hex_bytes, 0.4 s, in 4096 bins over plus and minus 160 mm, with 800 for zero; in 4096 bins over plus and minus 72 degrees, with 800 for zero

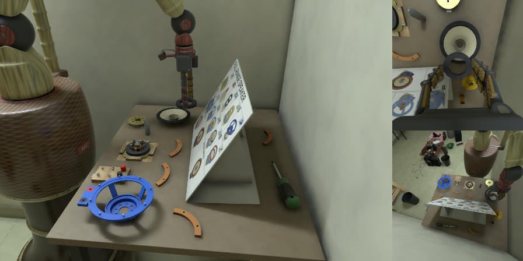R -40 440 1018, 1 100 1, 5 -1 100, 77. Camera 539, 0 49 87, 100 1 0

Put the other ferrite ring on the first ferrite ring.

AB54187DE7FD80688B736
